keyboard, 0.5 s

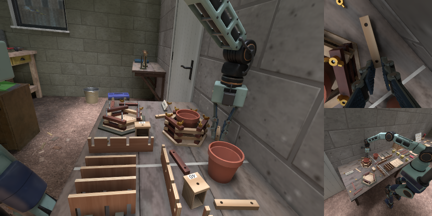R 226 286 491, 0 100 0, 94 0 -34, 16. Base. Camera 334, 3 38 92, 100 -8 0

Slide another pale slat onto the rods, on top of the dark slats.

> a35 r88 w4 x7
